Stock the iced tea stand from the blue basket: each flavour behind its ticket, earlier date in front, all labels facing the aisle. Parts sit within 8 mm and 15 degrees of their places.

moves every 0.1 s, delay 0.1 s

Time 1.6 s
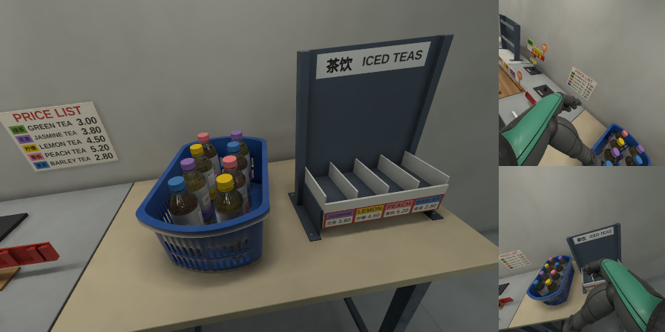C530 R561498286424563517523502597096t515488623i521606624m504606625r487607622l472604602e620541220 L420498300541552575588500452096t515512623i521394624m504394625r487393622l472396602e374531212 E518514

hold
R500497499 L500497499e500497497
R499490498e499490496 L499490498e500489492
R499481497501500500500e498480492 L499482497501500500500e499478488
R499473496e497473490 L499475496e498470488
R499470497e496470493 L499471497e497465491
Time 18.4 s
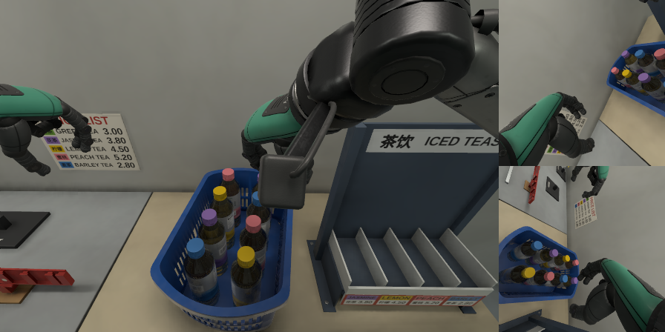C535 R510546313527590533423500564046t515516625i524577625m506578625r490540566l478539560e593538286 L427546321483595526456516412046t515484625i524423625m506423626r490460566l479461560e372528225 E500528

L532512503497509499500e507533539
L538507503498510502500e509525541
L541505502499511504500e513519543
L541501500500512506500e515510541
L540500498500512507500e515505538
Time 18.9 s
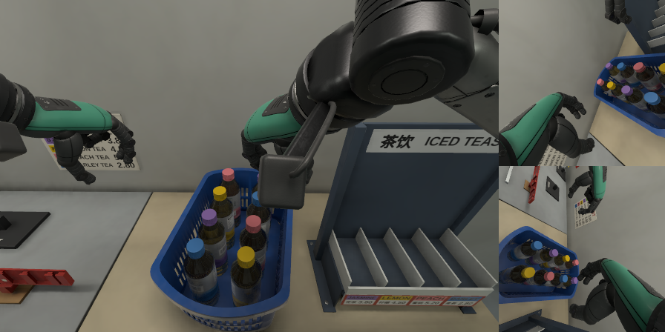C535 R510546313527590533423500564046t515516625i524577625m506578625r490540566l478539560e593538286 L443552323486596524442512419046t515484625i524423625m506423626r490460566l479461560e375543245 E500528

L536498497501510508500e516498535
L532498497502509508500e517495531
L527497497502508508500e514493525
L522497496502507507500e513493520
L517498496502505506500e509495515
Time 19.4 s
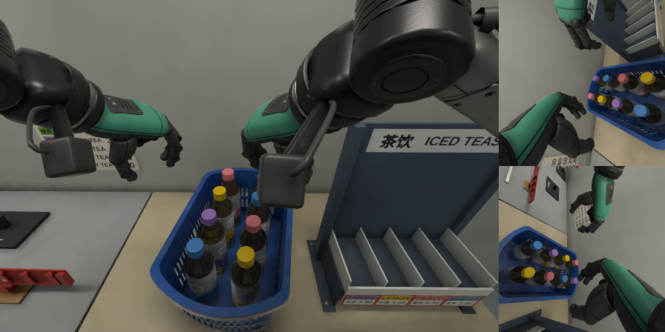C535 R510546313527590533423500564046t515516625i524577625m506578625r490540566l478539560e593538286 L461551322477593529428504431046t515484625i524422625m506423626r490460566l479461560e383543262 E500528

L512498497501504504500e506495510
L506499499
L502499500
hold
hold
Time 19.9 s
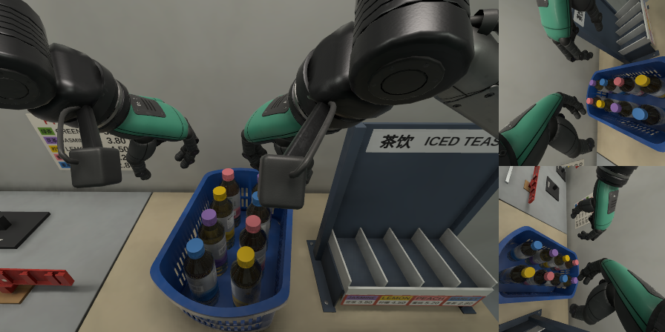C535 R510546313527590533423500564046t515516625i524577625m506578625r490540566l478539560e593538286 L466550321473591532424500435046t515484625i524422625m506423626r490460566l479461560e387540267 E500528

R499502501 L501500499t500502500i500498500m500497500
R497504502499500500500 L502501498t500500499i500501500m500499500
R496505503 L503502498i500501500
R496504503 L503501498i500501500
hold
R499501500
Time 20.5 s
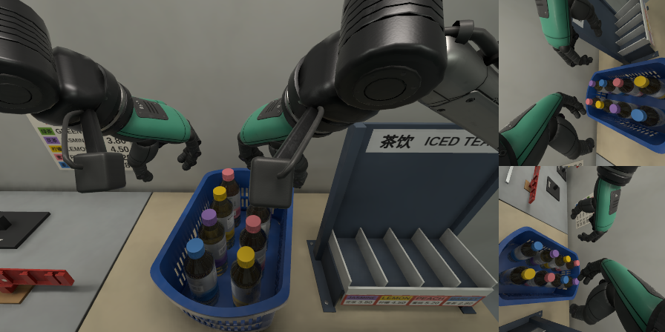C535 R509548314527591532423500564046t515516625i524577625m506578625r490540566l478539560e592539287 L467551320473591532424500435046t515484624i524423625m506422626r490460566l479461560e387541268 E500528

hold
hold
R512495498 L502504506497505498500
R525489495 L505508513493511495500
R541483493 L508513522488518492500
R551480491 L511517529484523490500
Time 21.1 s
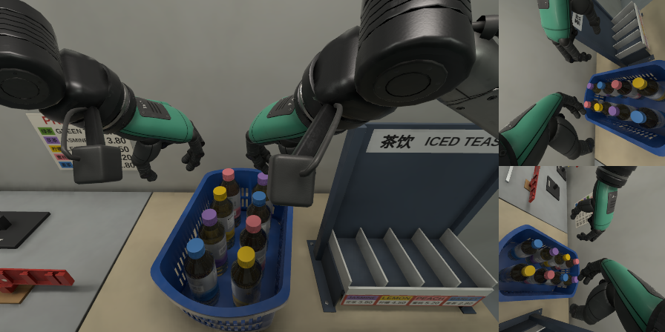C535 R513546314527591532423500564046t515516625i524577625m506578625r490540566l478539560e596539284 L468553322478593529419500441046t515484624i524423625m506422626r490460566l479461560e387542268 E500528

R556478490 L512519533481526491500
R557477490 L512519534481526492500
R557476490 L512519534480526494500
R557476489 L512520534480525496500
R555477490e528491449 L512521531482523498500
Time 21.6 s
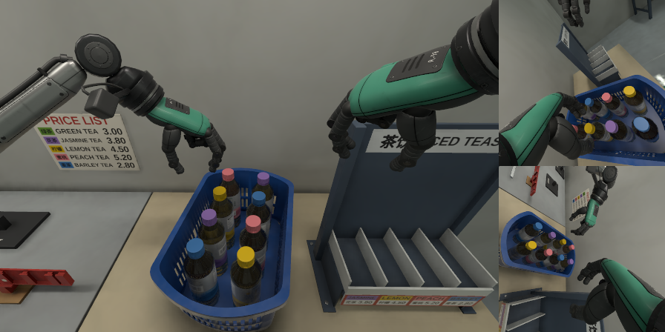C535 R541535309527591533423500564046t515516625i524577625m506578625r490540566l478539560e615538265 L475562337499600501402500481046t515484624i524423625m506422626r490460566l479461560e400549279 E500528

R553478490 L511522527484520500500
R553477490 L509526521488516501500
R554477490 L506529515492511501500
R547480491 L502529508496506501500
R535484493 L499523503
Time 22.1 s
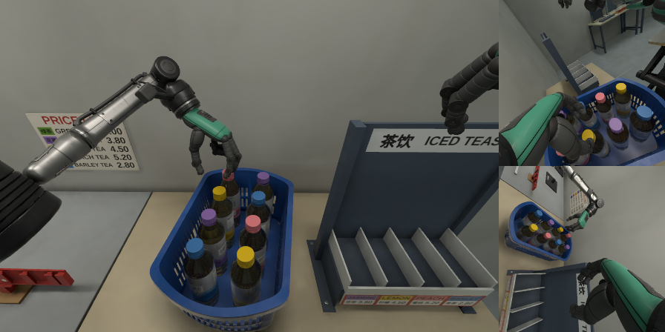C535 R569523305527591532423500564046t515516625i524577625m506578625r490540566l478539560e627533238 L481575348497597475401500515046t515484624i524423625m506422626r490460566l479461560e426546293 E500528

R519491496 L498515501
hold
R501500500
hold
L500500500m500501500
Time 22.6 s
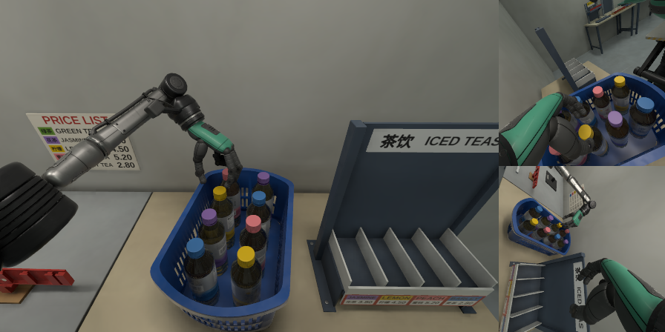C535 R579519303527591532423500564046t515516625i524577625m506578625r490540566l478539560e628530228 L481581349496597474401500517046t515484624i524423625m506422626r490460566l479461560e429548293 E500528

L501508503
L503518508500501500500t500499501i500502500m500502500
L504523508500502500500t500496500m500503499r500500499
L502522504t500499500i500501500m500501500
L500517501t500495500i500506500m500506500
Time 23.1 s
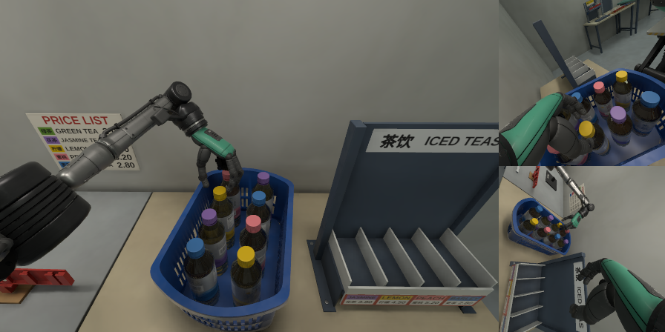C535 R579519303527591532423500564046t515516625i524577625m506578625r490540566l478539560e628530228 L482587352495597474402500518044t515483624i524424625m506424625r490460566l479461560e434548294 E500528

L499511500t500491500i500511500m500511500
L500505499t500489500i500512500m500512500
L500502499t500491500i500505500m500505500
Lt500496499i499503499m500502499
Lt502478493i498511496m500510495r500500498l500500498
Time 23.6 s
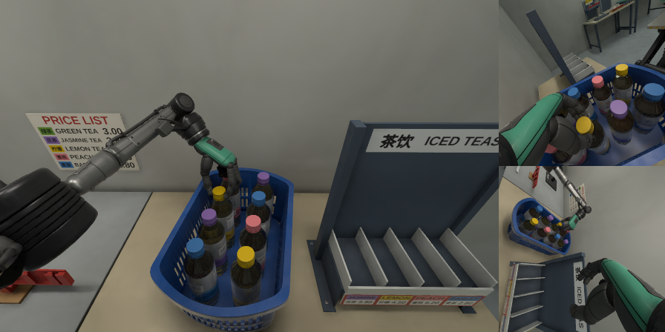C535 R579519303527591532423500564046t515516625i524577625m506578625r490540566l478539560e628530228 L482593352495597475402500518027t515476625i524433626m506434626r490460566l479461560e434550294 E500528

Lt504464484i497519493m500518491r500500497
Lt505458480i497522492m499521490l501500497
Lt505458479i497524491m499522490r500500497l501499497
Lt505459480r500500497
Lt505461481i497523491l501500498
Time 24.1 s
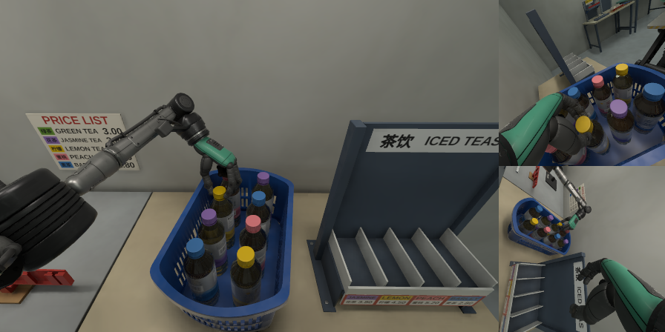C535 R579519303527591532423500564046t515516625i524577625m506578625r490540566l478539560e628530228 L482593352495597475402500518024t515472624i523434625m505434625r490460563l479461557e434550294 E500528

L500497500t505463483i497521492m500521491r500500497l500500498
L500494500t504465485i497520493m500519492l500500498
L500485500t504467486r500499497l500500498
L501474499t504469487i497518494m499518492l500499498
R500499499 L501460499t504471489i497517495m499517493l500499498e498481502
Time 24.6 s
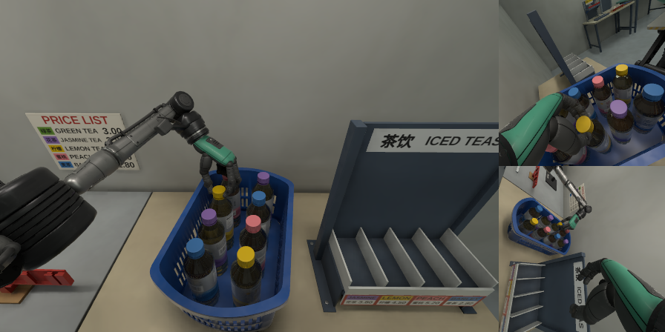C535 R579519303527591532423500564046t515516625i524577625m506578625r490540566l478539560e628530228 L481591352495597474402500518024t515473624i525434625m507433625r490460559l479460553e434549294 E500528

L501451499t503472489i497516495m499516493r499499499e500475503
L500443500t503472490r499499499l500499499e505471502
L500439499t503473491m499515494l500499499e509468502
L503438496500497500500t503474491i497515495r500499499e504471501
L506441492500493500500m499514494r500499499e496477499
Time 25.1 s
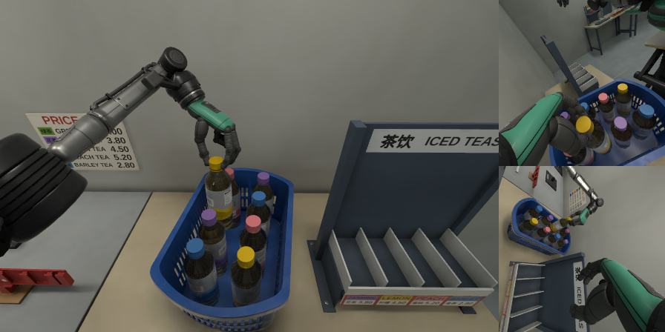C535 R579519303527591532423500564046t515516625i524577625m506578625r490540566l478539560e628530228 L482567352495597475402500518025t515473624i524434625m507434625r490458557l478458551e435537295 E500528

L511448486499488500500i498514496e486488497
L515453481499484500500t504473490e478495495
L520461475500478500500t504471490i498515495m499514494r500499500e469503493
L525466471500473500500e467505491
L528469466499469499500e470503491
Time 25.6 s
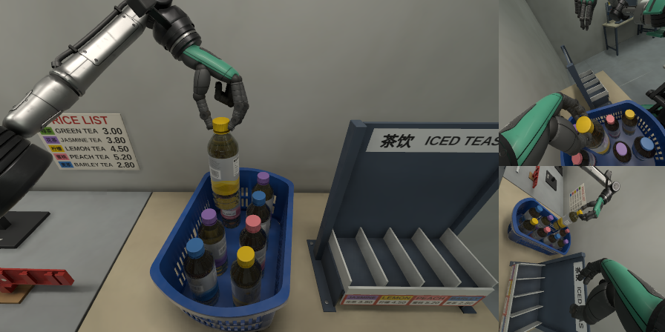C535 R579519303527591532423500564046t515516625i524577625m506578625r490540566l478539560e628530229 L488541345501597474400499494025t515474624i524434626m506434625r490457556l478458551e427532293 E500528

L530471464499468499500e475498491
L530471464500468499500e481490492
L530471464500468500500
L530471464499467500500
L531471464499467499500
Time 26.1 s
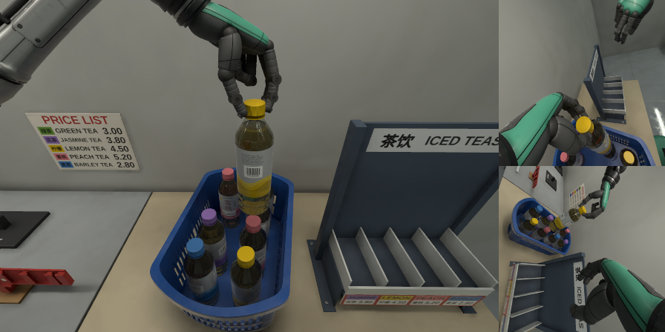C535 R579519303527591532423500564046t515516625i524577625m506578625r490540566l478539560e628530229 L504527327514597479418500442024t516474624i524434625m505435625r490457556l478458551e416529289 E500528

R495504504500495500500 L531471464499467499500
R487511510500488501500 L531470463499468499500
R478519518500480501500 L530471464500468500500
R471525524500473501500 L530471464500467500500
R467529528499469501500 L531471464500467500500e542447483
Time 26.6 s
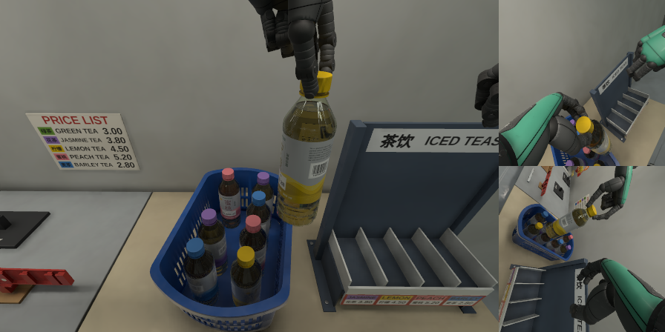C535 R574523307522591536414500552046t515516625i524577625m506578625r490540566l478539560e628532231 L520513309524597490463500407024t516474624i524434625m505435625r490457556l478458551e424510288 E500528

R466530529499468501500 L531471464499468499500e542439469
R466529527500468501500e486522544 L528473467499471499500e538441460
R465528523500468501500e482521542 L523476471500475499500e534451458
R461527515500469500500 L516481477500481500500t502472490i498516495e527465463
R456528506500470500500 L511486484500487500500e520476470
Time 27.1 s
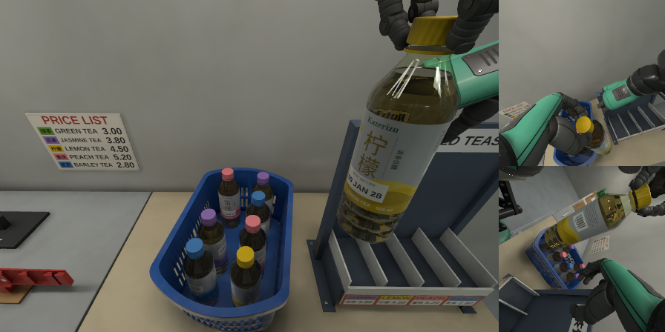C535 R556539321499592540400500498046t515516625i524577625m506578625r490540566l478539560e621543253 L534501293525597504515500401024t516474624i524434625m505435625r490457556l478458551e444483273 E500528

R452527496500470500500 L506491492500493499500e512487482
R449526489500471501500 Le504494492
R448526485500471501500
R448527484500471500500 L499498499500500500500
R447526484500471500500 L499498499
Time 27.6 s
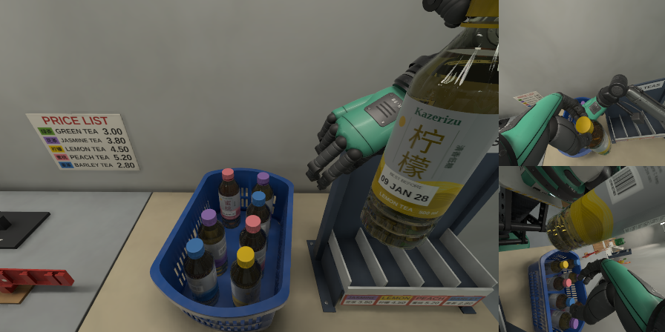C535 R530553319479592534415500447046t515516625i524577625m506578625r490540566l478539560e609553269 L538498289525597507528500404024t515474624i524434626m505435625r490457556l478458551e450476265 E500528

R448526484499472500500
R451527485499474500500e463512524
R456528487500476500500
R466530490500481500500
R477532493500488501500
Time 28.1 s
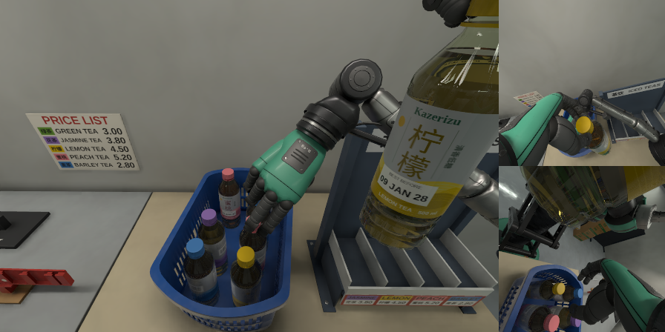C535 R504568310467592519450500414046t515516625i524577625m506578625r490540566l478539560e590560283 L538498289525597507528500404024t515474624i524434626m505435625r490457556l478458551e451476265 E500528

R489529497500494501500
R496523498
R500513499
hold
hold
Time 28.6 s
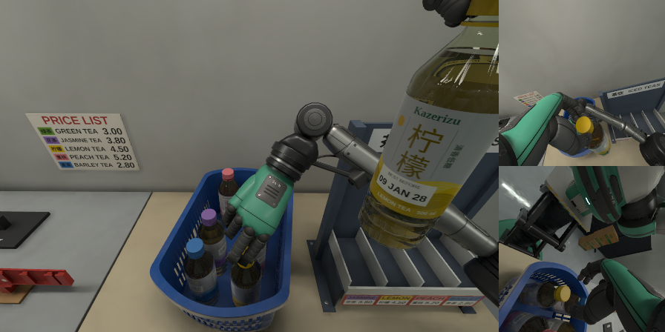C535 R497581308464592515460499408046t515516625i524577625m506578625r490540566l478539560e585566283 L538498289525597507528500404024t515474624i524434626m505435625r490457556l478458551e450476265 E500528

hold
hold
R501510501t500501500i500499500m500499500 L491497501
R501520501t500502500i500498500m500498500 L481495502
R501525501t500506499r500500499 L469492505
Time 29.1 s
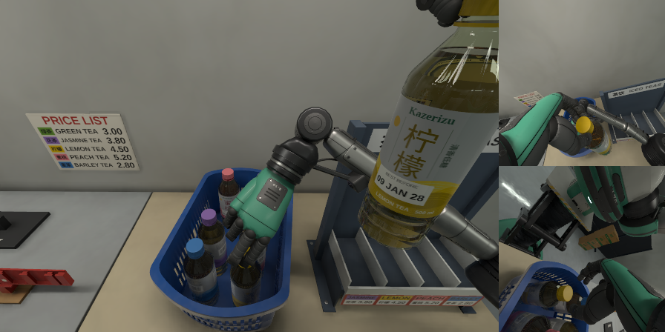C535 R497584308464592515460499408045t515517625i524577625m506577625r490540566l478539560e586566282 L535497289525597507528500404024t515474624i524434626m505435625r490457556l478458551e449476265 E500528

R500522501t500503500 L459490506e464501500
R500516500t500507500i500494500m500494500 L448488508e452498491
R500510499t500510500i500488500m500488500 L440487508e446502489
Ri500488500m500488500 L437491509e445510493
R499501500t501508498i500497499m500497499l500500499 L437497509e447518495
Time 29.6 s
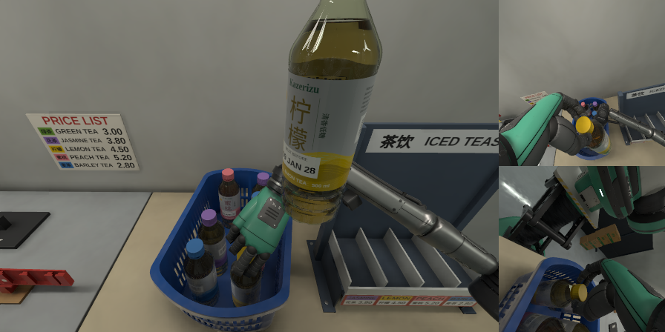C535 R498593308464592515460499408028t515526624i524568625m506569626r490540566l478539560e587570280 L511493293526596507528500404024t515474624i524434626m505435625r490457556l478458551e429477263 E500528

Rt503524492i499493497m500491495r500500498l500500498 L437503510e448522494
Rt505539482i498485494m499484491r500500497l501500497 L438509511e449527492
Rt505540480i497481493m499480491 L439514510e450530488
Rt504540480i497479492m499477490r500500497l501501497 L440519509e453534486
Rr500500497 L447518507e460532484
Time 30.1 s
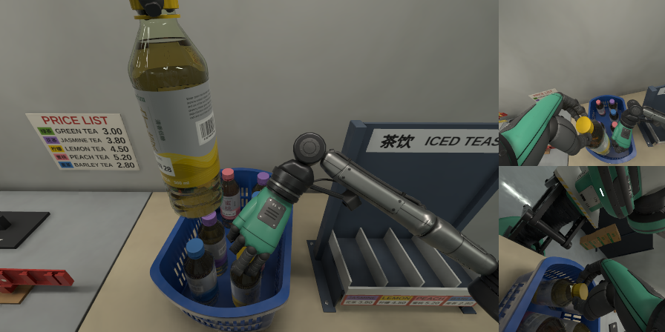C535 R498593309464592515460499408024t516530623i524567625m505569625r490540563l479539557e587570279 L479498298526596507528500404024t515474624i524434626m505435625r490457556l478458551e401490259 E500528

Rl500500498 L456515506e469527484
Rr500500497l500500498 L468511505
L478507504
L489502501
Ri497479493r500501498l500501498 L496499500
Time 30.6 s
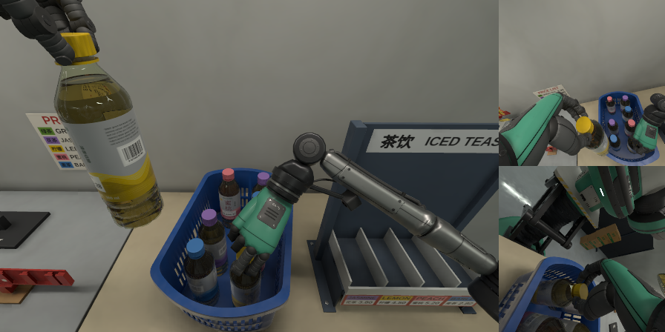C535 R498593309464592515460500408023t516530623i524566624m505569625r490540559l479540553e587570280 L461505302525596507528500404024t515474624i524434626m505435625r490457556l478458551e386503252 E500528

Rt502533486i497483495m501480492r500501498
Rt501527489i497486496m501483493l500501498
Ri497487496r499501498
Rt502526490m499484494l500501499
hold
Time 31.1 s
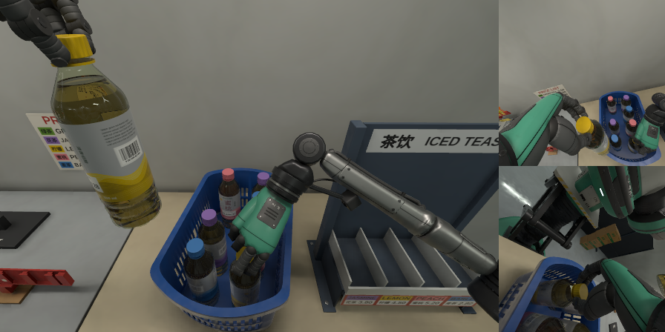C535 R498593309464592515460499408024t515529624i524566625m506570625r490541556l478541551e587570280 L461505302525597507528500404024t515474624i524434626m505435625r490457556l478458551e386504252 E500528

Ri498487496r500502500 L501497498
hold
hold
hold
R501497499
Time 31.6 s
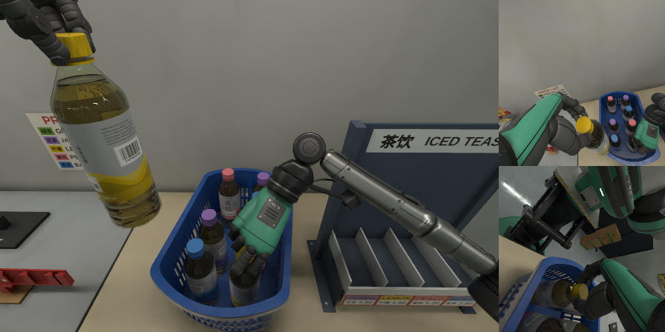C535 R498593309464592515460500408024t515529624i524566625m505569625r490543556l478542551e587570280 L461505301525597507528500404024t515474624i524434626m505435625r490457556l478458551e386504252 E500528

R501492499
R500482500
R500471499t502531487i497485495m501482492e499487508
R500458499t502534485i497486495m500479491e498482511
R501449499t502537482i497484494m500477489e496479512
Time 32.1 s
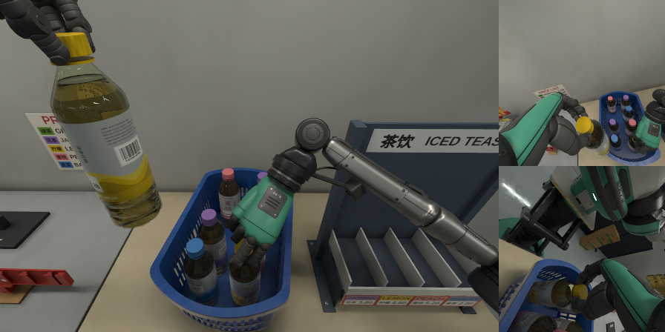C535 R498585308464592515460500408022t516530624i524564624m506570625r490543556l478542551e587568281 L461505301525597507528500404024t515474624i524434626m505435625r490457556l478458551e386503252 E500528

R503442498500503500500t502537483m499478490e496477512
R507439497500506500500t502536483e500474510
R513439494500511500500i498485495e507474506
R518440492500516500500e515475500
R524444489500522500500t502534484i498486495m501478490e523475494
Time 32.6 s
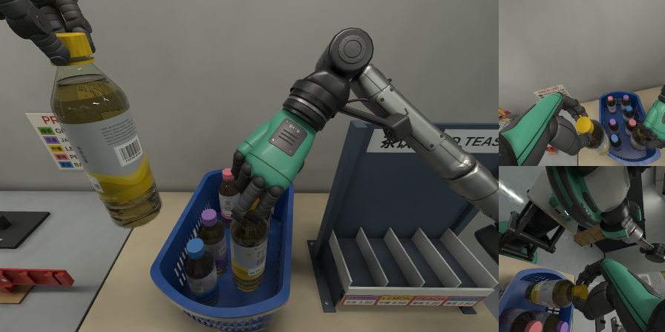C535 R502555307466592519450500413021t516530624i524564624m504570625r490543556l478542551e587556286 L461505301525597507528500404024t515474624i524434626m505435625r490457556l478458551e386503252 E500528

R529445487500526500500
R533448485500530499500t501533485i498487495m501479490 L500498499
R535449484500532499500t501532486i498487496m500479491
R535450484500533499500i498488496
R535449485500533500500
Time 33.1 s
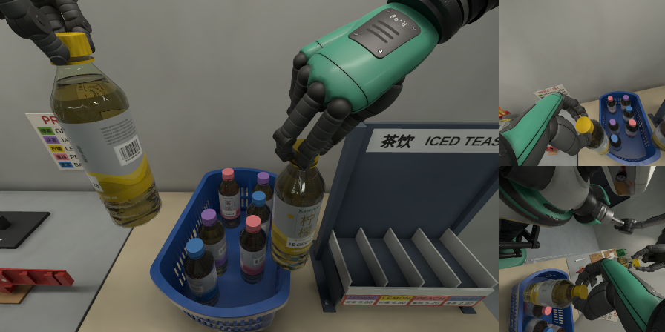C535 R518528302480592533414500448022t515530624i524563624m506570625r490543556l478542551e600542280 L461505302525597507528500404024t515474624i524434626m505435625r490457556l478458551e386504252 E500528

R535449485500533500500t501531487i497489496m500480491
R534450486500533500500
R530455487500529500500t501529488e511467483
R525462490500524500500i498490497
R519472492500518499500
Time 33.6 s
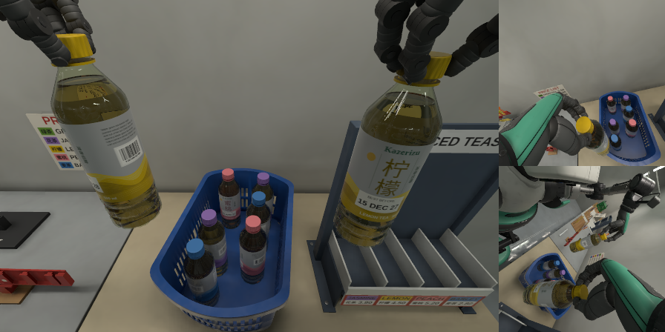C535 R536504296500592539400499501022t514530624i523563624m506570625r490543556l478542551e610526271 L461505302525597507528500404024t515474624i524434626m505435625r490457556l478458551e386504252 E500528

R513480495500513499500
R507488497501507500500
hold
hold
hold
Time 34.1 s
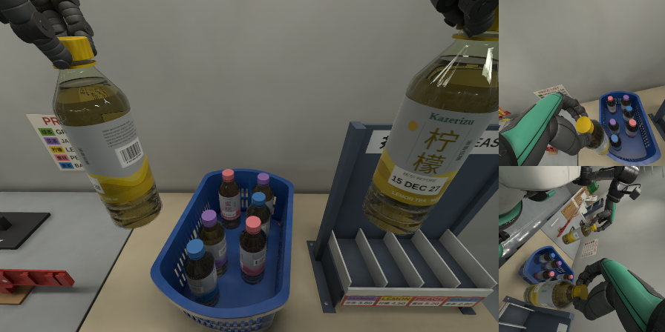C535 R541498294506592538401500517022t514530624i523564624m506570625r490543556l478542551e611520268 L461505302525597507528500404024t515474624i524434626m505435625r490457556l478458551e385504252 E500528

hold
hold
hold
hold
R499498498 B500497500
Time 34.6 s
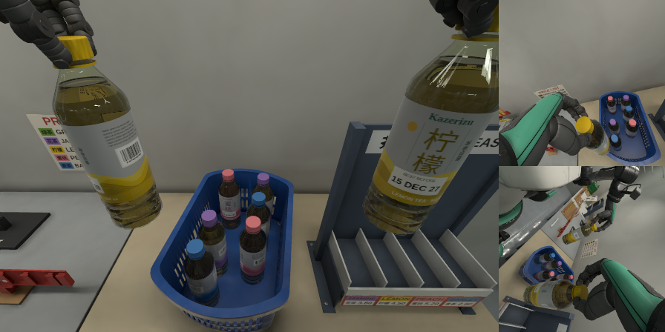C535 R541498294506592538401500517022t514530624i523564624m506570625r490543556l478542551e610520268 L461505302525597507528500404024t515474624i524434626m505435625r490457556l478458551e385504252 E500528

B501488500
B502475500
B504462500
B504452501
B505445501
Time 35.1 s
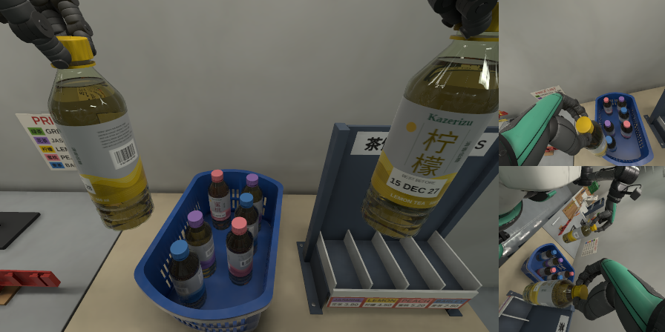C535 R541498294507592538401500517022t514530624i523564624m506570625r490543556l478542551e609520268 L461505302526596507528500404024t515474624i524434626m505435625r490457556l478458551e384504252 E500528

R504499499500500500500 B505442501
R500498498 B505443500
B504447500
B504454500
B504463501
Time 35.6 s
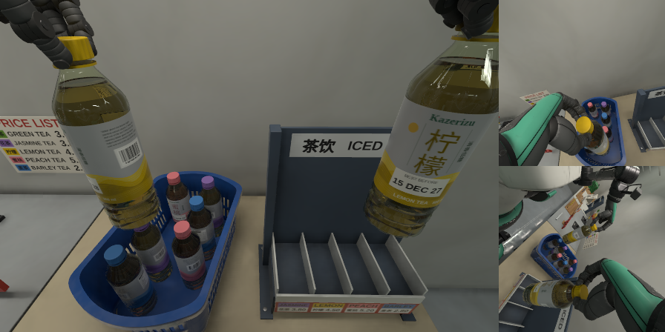C535 R541498294506592538401500517022t514530624i523564624m506570625r490543556l478542551e607520268 L461505302525597507528500404024t515474624i524434626m505435625r490457556l478458551e382504252 E500528

B503475500
B501488500
hold
hold
hold
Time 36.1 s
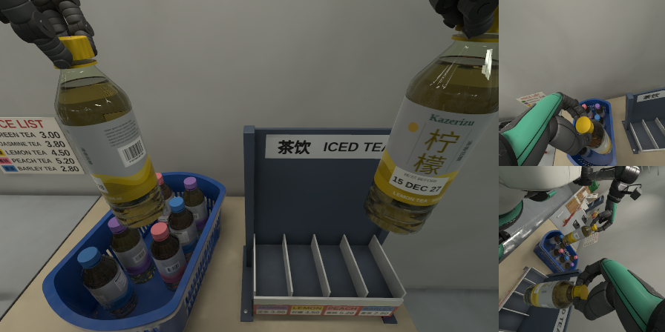C535 R541498294506592538401500517022t514530624i523564624m506570625r490543556l478542551e610520268 L461505302525597507528500404024t515474624i524434626m505435625r490457556l478458551e385504252 E500528

hold
hold
hold
hold
hold
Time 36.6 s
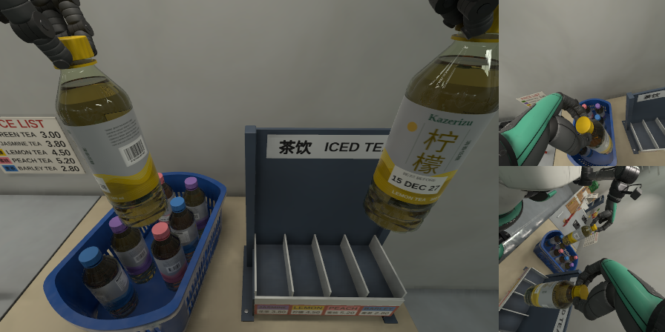C535 R541498294506592538401500517022t514530624i523564624m506570625r490543556l478542551e610520268 L461505302525597507528500404024t515474624i524434626m505435625r490457556l478458551e385504252 E500528

R506499500e507500491 L507502498500499500500
R518501502e514502482 L518506498500497500500
R532503505e517508479 L531510497500496500500
R541505508t503529488e518513477 L541512497500494500500
R550507511 L551517499500491500500
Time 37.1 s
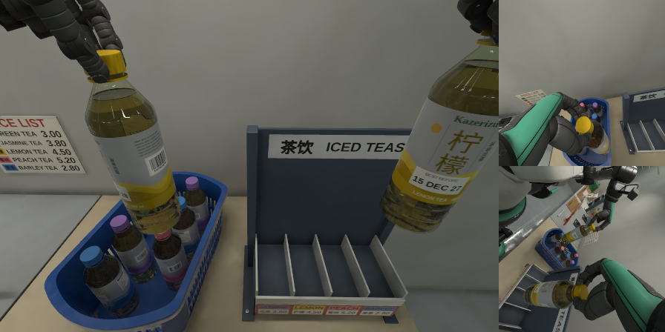C535 R550499296506592538401500517022t514530624i523564624m506570625r490543556l478542551e615521263 L469509301525597508532500405024t515474624i524434626m505435625r490457556l478458551e389501255 E500528

R555508512 L557520502500487500500
R552507510 L560521507500483500500e559470528
R545505509 L561520511500479500500e568466519
R534503506 L561519516500475499500e577467511
R523502504 L559517519500472499500e584478510
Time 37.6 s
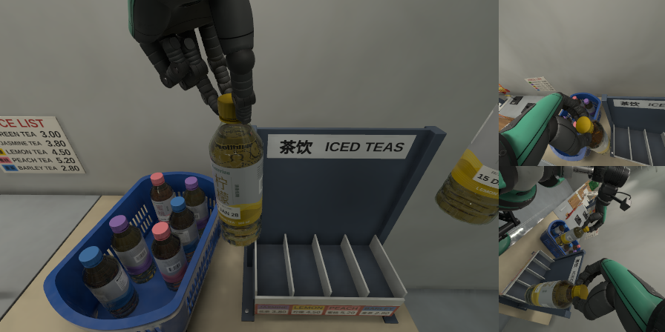C535 R575504302506592538401500517022t515530624i523564624m506570625r490543556l478542551e623528249 L499520305521597514558500418024t515474624i524434626m505435625r490457556l478458551e414487268 E500528

R511500501 L555518522501470499500t503473491i497517494m501513495e586492510
L551519523501471499500e583502506
L543524522501476499500e571515509
L534528520500481499500e556526513
L523534516500486500500e538531516
